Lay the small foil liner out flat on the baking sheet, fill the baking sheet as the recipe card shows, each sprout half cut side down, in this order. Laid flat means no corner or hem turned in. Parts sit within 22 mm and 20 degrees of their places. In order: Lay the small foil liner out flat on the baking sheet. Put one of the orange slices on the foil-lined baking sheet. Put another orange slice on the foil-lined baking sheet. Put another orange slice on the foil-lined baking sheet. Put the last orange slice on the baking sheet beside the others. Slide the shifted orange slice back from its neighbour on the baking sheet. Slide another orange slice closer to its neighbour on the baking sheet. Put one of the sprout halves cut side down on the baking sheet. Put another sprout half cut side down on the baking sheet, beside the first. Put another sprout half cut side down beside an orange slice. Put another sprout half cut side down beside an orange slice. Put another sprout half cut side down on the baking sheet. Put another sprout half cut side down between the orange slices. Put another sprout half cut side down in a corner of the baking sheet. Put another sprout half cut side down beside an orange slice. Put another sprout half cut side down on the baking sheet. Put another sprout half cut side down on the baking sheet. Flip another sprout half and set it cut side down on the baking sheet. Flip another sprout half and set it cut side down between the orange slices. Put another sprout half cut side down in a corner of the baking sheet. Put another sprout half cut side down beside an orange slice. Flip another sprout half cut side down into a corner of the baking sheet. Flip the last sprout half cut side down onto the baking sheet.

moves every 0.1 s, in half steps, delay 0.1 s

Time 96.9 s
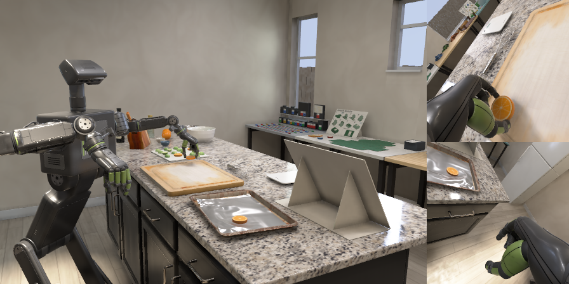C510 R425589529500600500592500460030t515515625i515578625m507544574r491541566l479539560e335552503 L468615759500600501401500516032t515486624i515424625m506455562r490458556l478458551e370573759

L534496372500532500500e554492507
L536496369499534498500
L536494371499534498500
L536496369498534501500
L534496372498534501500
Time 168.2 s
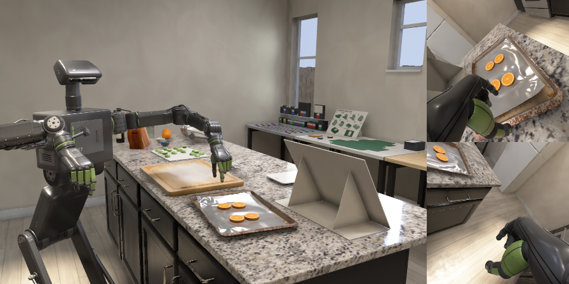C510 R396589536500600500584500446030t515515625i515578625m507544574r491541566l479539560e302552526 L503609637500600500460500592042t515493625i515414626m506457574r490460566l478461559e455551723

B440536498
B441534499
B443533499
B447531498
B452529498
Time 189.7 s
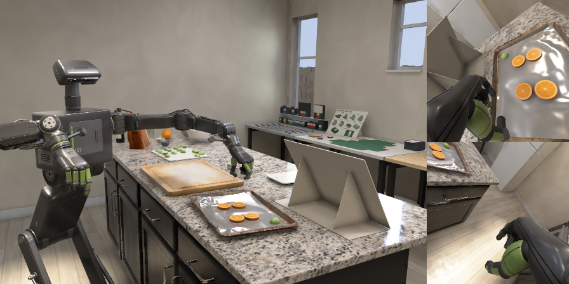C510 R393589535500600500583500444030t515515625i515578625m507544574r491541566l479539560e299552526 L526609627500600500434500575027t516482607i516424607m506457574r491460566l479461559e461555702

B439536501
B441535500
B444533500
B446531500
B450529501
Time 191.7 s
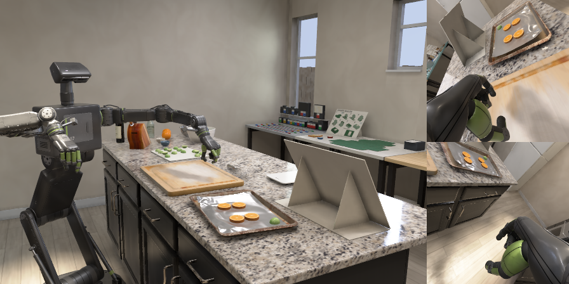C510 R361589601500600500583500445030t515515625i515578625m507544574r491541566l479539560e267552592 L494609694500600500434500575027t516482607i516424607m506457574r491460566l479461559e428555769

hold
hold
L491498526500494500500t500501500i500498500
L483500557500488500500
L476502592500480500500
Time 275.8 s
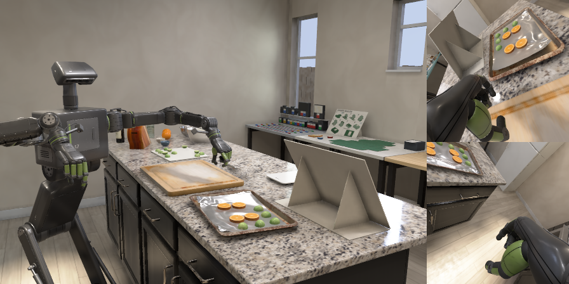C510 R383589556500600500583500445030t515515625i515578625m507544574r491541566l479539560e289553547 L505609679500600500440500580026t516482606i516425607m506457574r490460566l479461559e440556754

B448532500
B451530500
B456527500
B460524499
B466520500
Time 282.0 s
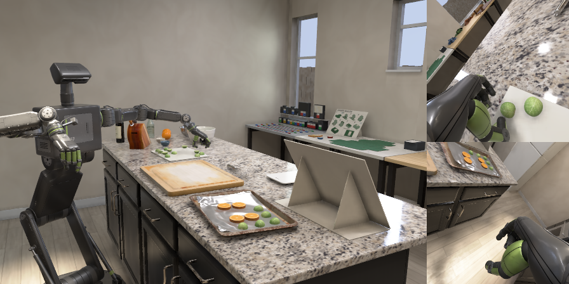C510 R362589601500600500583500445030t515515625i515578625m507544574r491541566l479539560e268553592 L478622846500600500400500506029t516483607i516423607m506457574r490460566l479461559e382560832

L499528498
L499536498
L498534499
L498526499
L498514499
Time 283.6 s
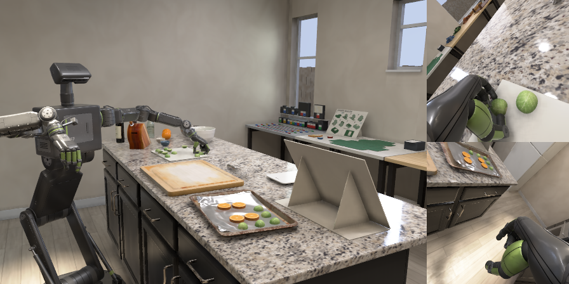C510 R362589601500600500583500445030t515515625i515578625m507544574r491541566l479539560e268553592 L478632846500600500400500506019t516479606i517433607m506457573r490460565l479461558e385561831

Li500504500m500500497r500500497l501499498
Lm500500497l500499498
Lt499498499m500500497r500499498
Lm500499498r500499498l500499498
L500490500
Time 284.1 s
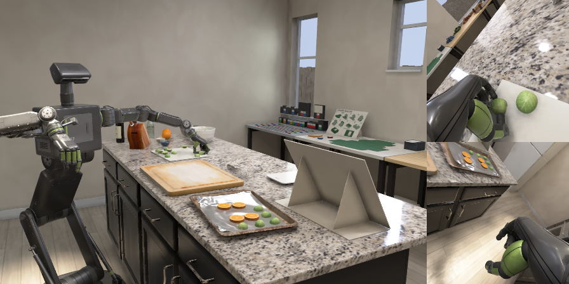C510 R362589601500600500583500445030t515515625i515578625m507544574r491541566l479539560e268553592 L478632846500600500400500506017t517477607i517432608m506457568r490460561l479460555e385561831

L500474500e492506502
L498450499
L497430497
L496422499
L496426499
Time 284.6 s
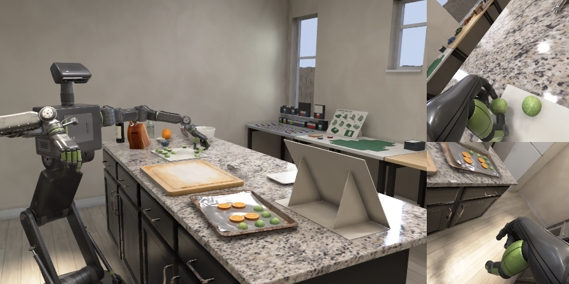C510 R362589601500600500583500445030t515515625i515578625m507544574r491541566l479539560e268553592 L479623846500600500400500506018t517477607i517432609m506456567r490459559l479459553e382561832

L498442499
L498458499
L498474499
hold
hold
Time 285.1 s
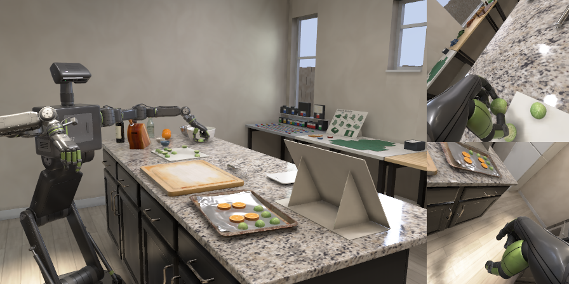C510 R362589601500600500583500445030t515515625i515578625m507544574r491541566l479539560e268553592 L478609846500600500400500506018t517477607i517432609m506456567r490459559l479459553e381560833

hold
hold
L499496498
L499496496
L499496496
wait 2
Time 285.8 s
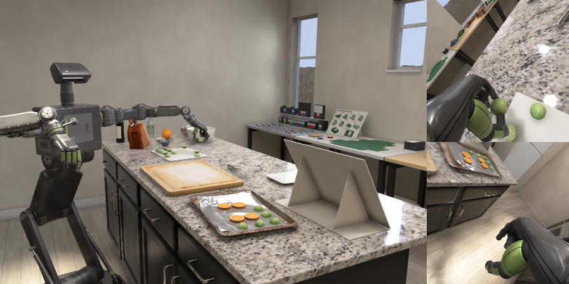C510 R362589601500600500583500445030t515515625i515578625m507544574r491541566l479539560e268553592 L478609846500600500400500506018t517477607i517432609m506456567r490459559l479459553e381560833

B502499500
B506496500
B513493500
Li501506498m500500499r499499499 B520489500
B527485499
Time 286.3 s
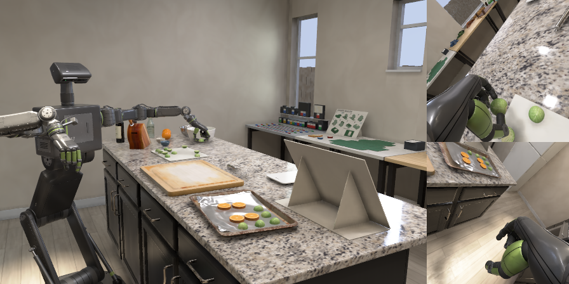C510 R363589598501600499583499445030t515515625i515578625m507544574r491541566l479539560e269553589 L480609843501600499400501506018t517477607i517432609m506456567r490459559l479459553e382560830

B533481499
B539478499
B543475499
B548472499
B552470499
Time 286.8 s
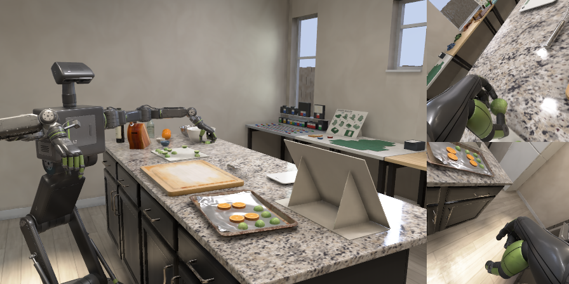C510 R374589576500600500583500445030t515515625i515578625m507544574r491541566l479539560e279553570 L491609820500600500400500506018t517477607i517432609m506456566r490458559l479459553e392560810

B557468499
B560467499
B561466499
B561465499
B561465499
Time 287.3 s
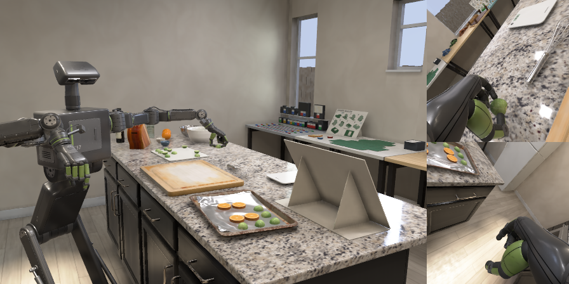C510 R392589540500600500583500444030t515515625i515578625m507544574r491541566l479539560e298553532 L510609784500600500400500507018t517477607i517432609m506456566r490458559l479459553e412560772

B562465499
B560466499
B558467499
B556468499
B552470499
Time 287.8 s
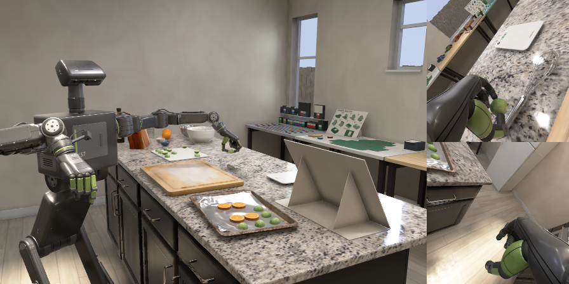C510 R406589510500600500583500444030t515515625i515578625m507544574r491541566l479539560e311553504 L526609753500600500400500507018t517477607i517432609m506456566r490458559l479459553e426560744

B548472499
B544475499
B538479499
B532482499
B526485499
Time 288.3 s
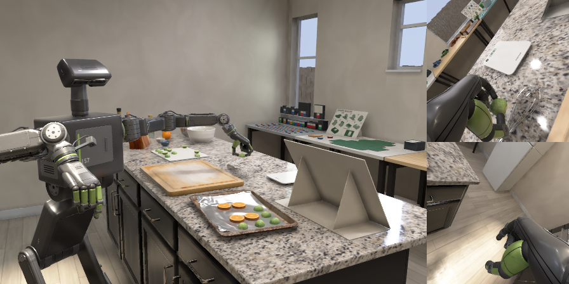C510 R418590485500600500583500444030t515515625i515578625m507544574r491541566l479539560e323553479 L538609727500600500400500507018t517477607i517432609m506456566r490458559l479459553e439560718

B519489500
B513493500
hold
hold
hold
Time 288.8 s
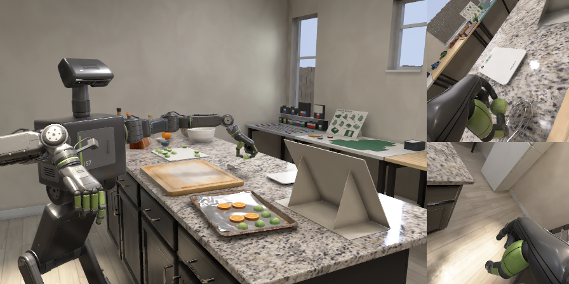C510 R422590477500600500583500443030t515515625i515578625m507544574r491541566l479539560e328553469 L542609719500600500400500507018t517477607i517432609m506456566r490458559l479459553e444560708

hold
hold
hold
hold
hold
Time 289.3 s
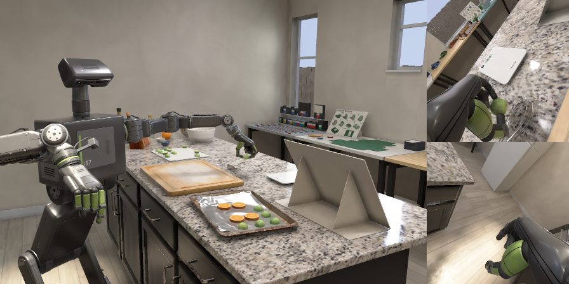C510 R422589477500600500582500443030t515515625i515578625m507544574r491541566l479539560e328553469 L542609720500600500400500507018t517477607i517432609m506456566r490458559l479459553e444560709

hold
hold
L495498474
L493500446500502500500
L490500420
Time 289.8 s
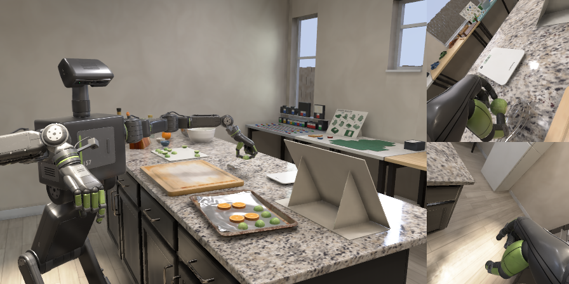C510 R422589478500600500583500444030t515515625i515578625m507544574r491541566l479539560e328553469 L542609717500600500400500508018t517477607i517432609m506456566r490458559l479459553e444560709

L487502402500502500500
L486504394500504500500
L487504389500506500500
L489504389
L488504391500504500500e517500495
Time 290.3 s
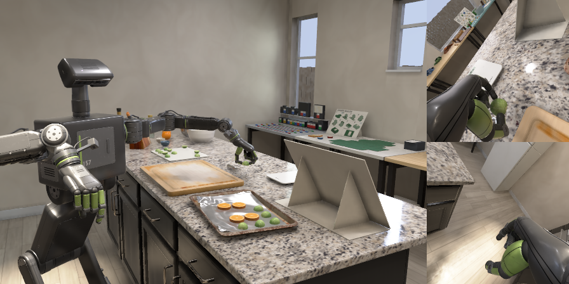C510 R421589477500600500582500443030t515515625i515578625m507544574r491541566l479539560e328553469 L539611689500600500401500511018t517477607i517432609m506456566r490458559l479459553e441558710

L488504391500506500500e523502492
L488502391500506500500e530502489
L486504392501506502500e536500481
L487504389499506502500e542500478
L488504393500506500500e545500475
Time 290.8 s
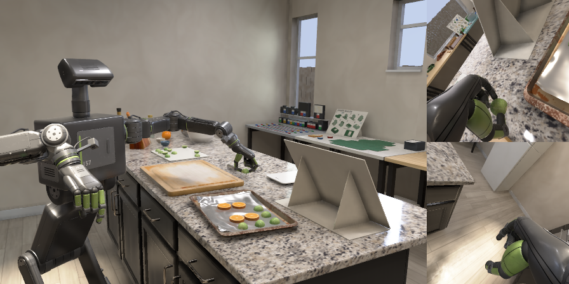C510 R422589477500600500582500443030t515515625i515578625m507544574r491541566l479539560e328553469 L536613660500600500401500516018t517477607i517432609m506456566r490458559l479459553e448558707

L488504393
L486504392500504500500
L486504392500506500500
L488502391500506500500
L488502391
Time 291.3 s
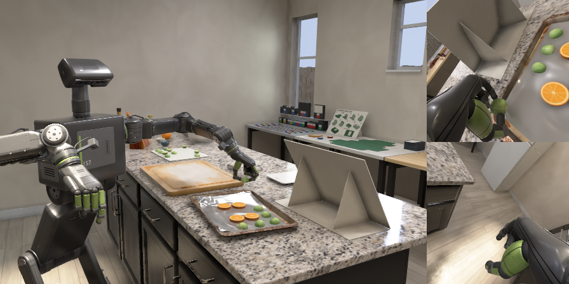C510 R422589477500600500583500443030t515515625i515578625m507544574r491541566l479539560e328553469 L534615630500600500402500521018t517477607i517432609m506456566r490458559l479459553e462558698

L486504392500504500500e562500439
L486504394500504500500e556500434
L488502399499504498500e551502431
L489504410e544500435
L490502430
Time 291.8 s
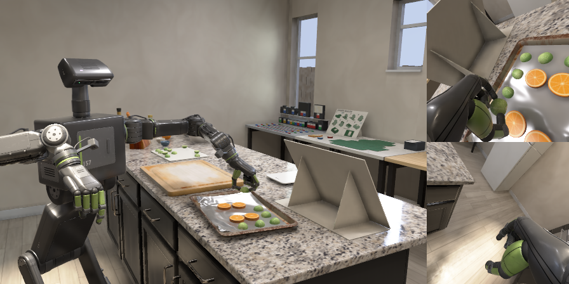C510 R422589477500600500582500443030t515515625i515578625m507544574r491541566l479539560e328553469 L531616601500600500403500524018t517477607i517432609m506456566r490458559l479459553e477559681

L493500454
L496498478
hold
hold
hold
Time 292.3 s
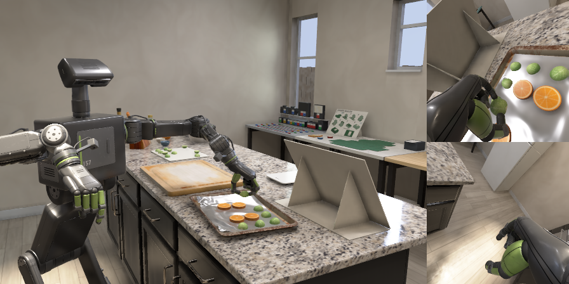C510 R421589477500600500583500444030t515515625i515578625m507544574r491541566l479539560e328553469 L530617592500600500403500524018t517477607i517432609m506456566r490458559l479459553e483559672

hold
hold
L497498503
hold
L499500502
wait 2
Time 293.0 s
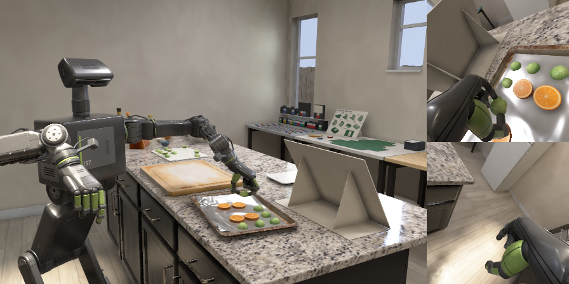C510 R421589477500600500582500443030t515515625i515578625m507544574r491541566l479539560e328553469 L530617593500600500403500525018t517477607i517432609m506456566r490458559l479459553e482559673

L498496501
L498506501
L498524501
L498544501
L500556500
L500552500
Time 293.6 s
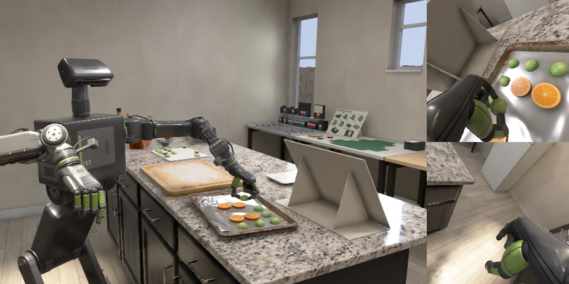C510 R421589477500600500583500443030t515515625i515578625m507544574r491541566l479539560e328553469 L530622593500600500403500525018t517477607i517432609m506456566r490458559l479459553e483561672

L499540502
L499524502t499499500i500503499
Lt500500499i500501500
Lt500502500i500498500
Lt500505501i500495500
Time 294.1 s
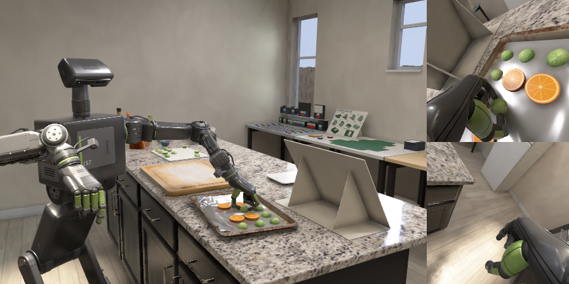C510 R422589477500600500583500444030t515515625i515578625m507544574r491541566l479539560e328553469 L530632593500600500403500525018t517477607i517432609m506456566r490458559l479459553e483565671

L498498501t498508501i499490499m500500502r500500502l500500501
Lt499503500i499493499m500501505
Lm500500506l500501502
Lm500500505r500500502
L498488501i500501499m500500504l501502503
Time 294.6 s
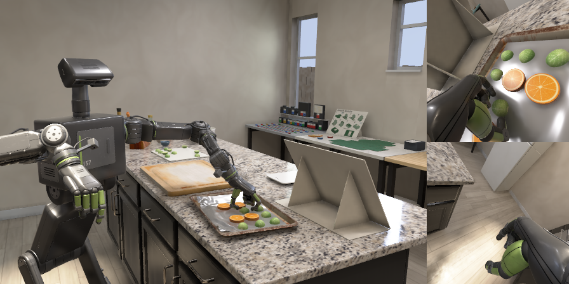C510 R422589477500600500582500443030t515515625i515578625m507544574r491541566l479539560e328553469 L530632593500600500403500525027t516483607i516424608m506457570r490458561l478459555e483565671

L498472501t500500499r500500502l501501503
L499452502i500501500r500500502l501501503
L497434503r500500502
L496424501r500500502l500500502e500470506
L496430501
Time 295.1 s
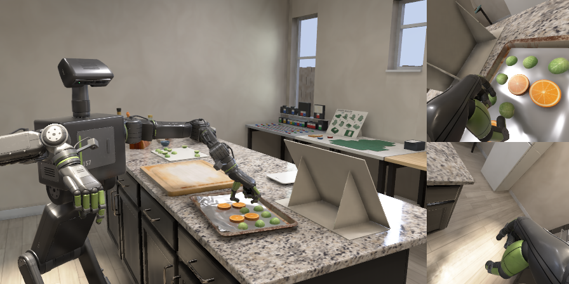C510 R422589477500600500583500443030t515515625i515578625m507544574r491541566l479539560e328553469 L530623593501600500403501525026t516482606i516425608m506457574r490459564l479461558e483562672

L498442501r500501501
L498458501r500501501
L499476502
L499488502
hold
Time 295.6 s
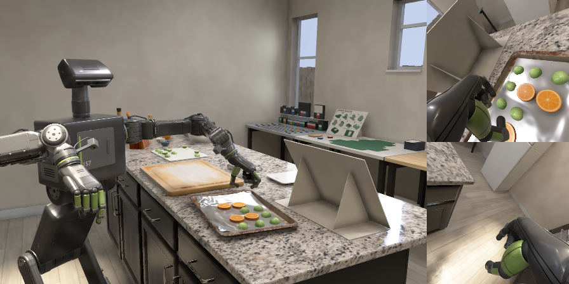C510 R422589477500600500582500443030t515515625i515578625m507544574r491541566l479539560e328553469 L530609593500600500403500524026t516482606i516425608m506457574r490460566l479461560e482557673

hold
hold
B496502504
B486509515
B473518529
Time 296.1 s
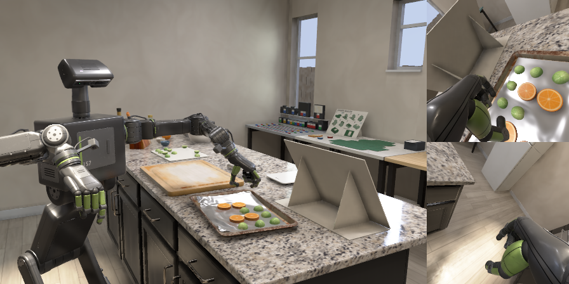C510 R422590478500600500583500444030t515515625i515578625m507544574r491541566l479539560e328553470 L530609594500600501403500524026t516482606i516425608m506457574r490460566l479461560e482557674

L496496514498500501500 B463524541
B458526546
B461525543
B469520534
B483511519
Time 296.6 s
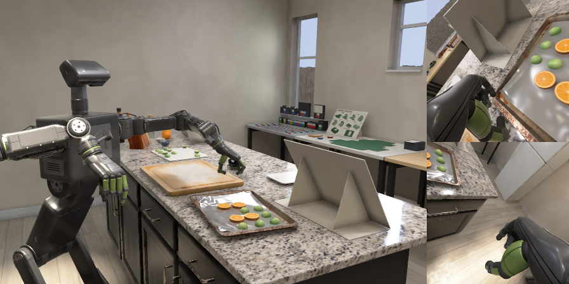C510 R428588511501600499590499457030t515515625i515578625m507544574r491541566l479539560e337553485 L517609642500600499400500509026t516482606i516425608m506457574r490460566l479461560e460557709

B492506510
B489510515
B478520528
B467529541
B462534546
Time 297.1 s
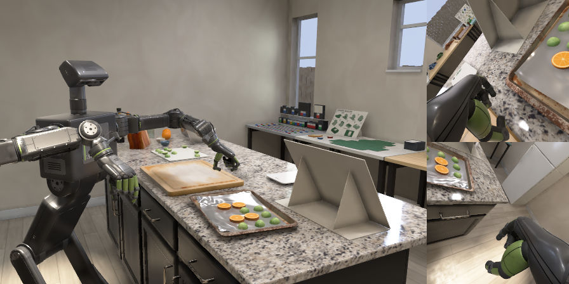C510 R434591522500600501593501465030t515515625i515578625m507544574r491541566l479539560e342553493 L512610660499600502400499501026t516482606i516425608m506457574r490460566l479461560e448557725

B464533544
B471527535
B483515521
hold
hold
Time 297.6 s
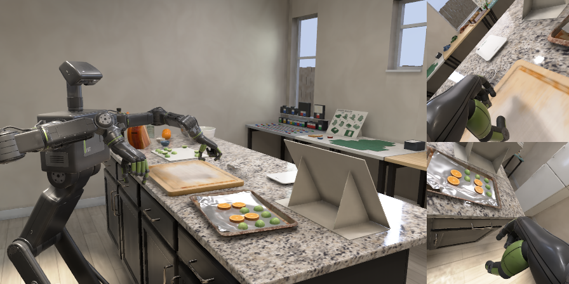C510 R434588555501600499597499477030t515515625i515578625m507544574r491541566l479539560e350553512 L494609701500600499401500488026t516482606i516425608m506457574r490460566l479461560e423557757

hold
hold
hold
hold
hold
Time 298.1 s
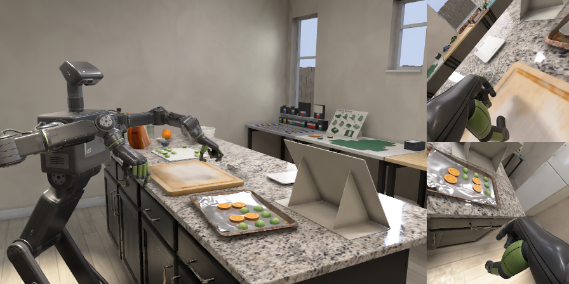C510 R435589552500600500597500477030t515515625i515578625m507544574r491541566l479539560e350553511 L496609698500600500401500489026t516482606i516425608m506457574r490460566l479461560e423557756

hold
hold
hold
L484498523t500502501i500498500
L471500550
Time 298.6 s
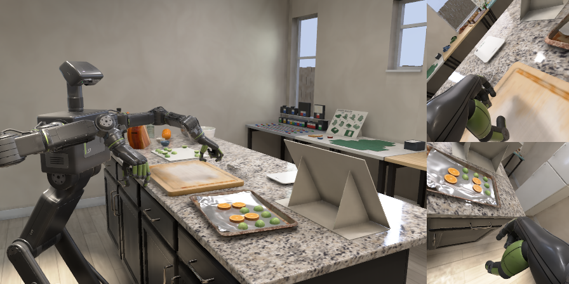C510 R436590552500600500597500476030t515515625i515578625m507544574r491541566l479539560e350553512 L496609698500600500401500489026t516482606i516425608m506457574r490460566l479461560e423557756

L454504580
L441506600500502500500
L436506612
L433508617500502500500
L434508612500504500500
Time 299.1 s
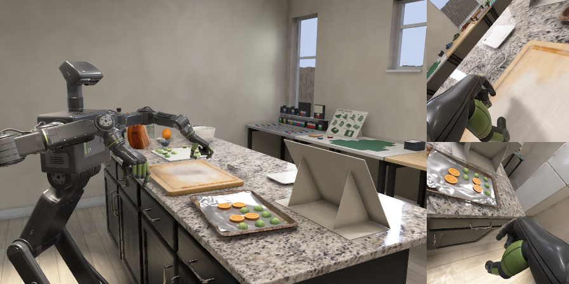C510 R435589552500600500597500476030t515515625i515578625m507544574r491541566l479539560e350553512 L482611723500600500401500490029t516484607i516423608m506457574r490460566l479461560e402559770

L434508612
L434508612500502500500e385502520
L434506612500502500500e391504510
L434506612501504502500e396504499
L433506615e407500495
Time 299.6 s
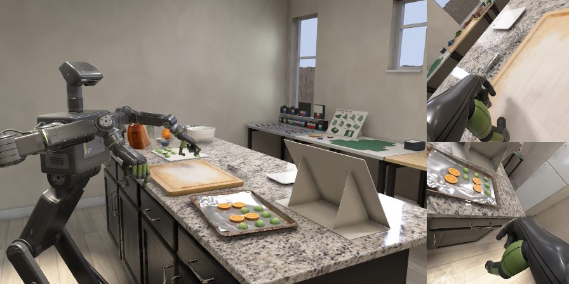C510 R435589552500600500597500476030t515515625i515578625m507544574r491541566l479539560e351554512 L464613754500600500400500492029t516484607i516423608m506457574r490460566l479461560e370559777

L435508614500504500500e418502490
L433508615e428504487
L433506615500504500500e440512486
L434506612
L436508610500502500500
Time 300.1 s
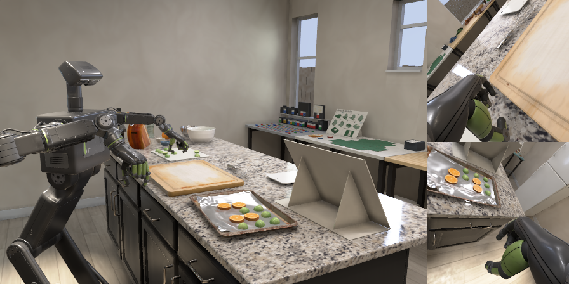C510 R435589552500600500597500476030t515515625i515578625m507544574r491541566l479539560e350553512 L446616785500600500400500495029t516484607i516423608m506457574r490460566l479461560e348560774

L436508612500504500500
L436508612
L438508609
L445508599502502499500
L453508582
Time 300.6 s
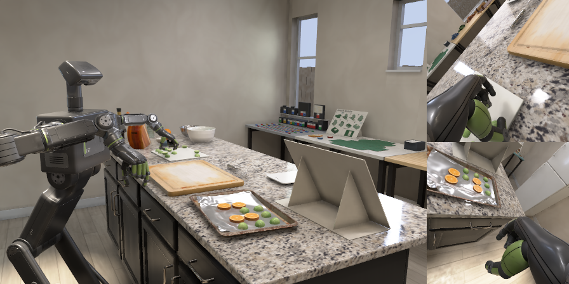C510 R435589552500600500597500476030t515515625i515578625m507544574r491541566l479539560e350553512 L428618816500600499400500497029t516484607i516423608m506457574r490460566l479461560e344565772

L468512555
L480516533
L493510512
hold
hold
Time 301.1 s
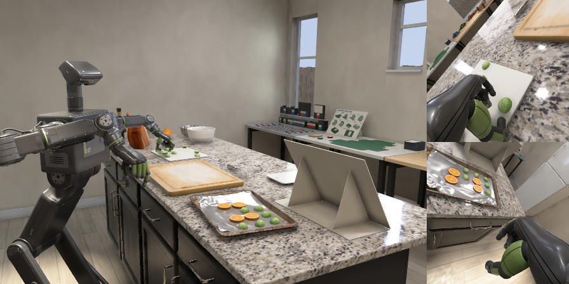C510 R435589552500600500597500476030t515515625i515578625m507544574r491541566l479539560e350553512 L421622827500600500400500497029t516484607i516423608m506457574r490460566l479461560e349569773

hold
hold
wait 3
L510508497
L518520499
L518532499
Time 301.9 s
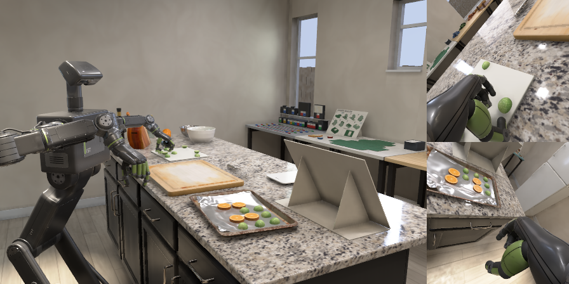C510 R435589552500600500597500476030t515515625i515578625m507544574r491541566l479539560e350553512 L422623827500600500400500497029t516484607i516423608m506457574r490460566l479461560e349569773

L512540499
L506534498
L501522498
L499510498
hold
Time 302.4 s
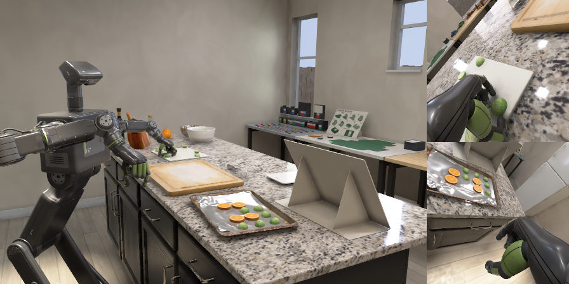C510 R435589552500600500597500476030t515515625i515578625m507544574r491541566l479539560e350553512 L425632827500600500400500497029t516484607i516423608m506457574r490460566l479461560e353572773

hold
Lt501494500i501506500
Lt502487499i501512500
Li501512500
Li501512500
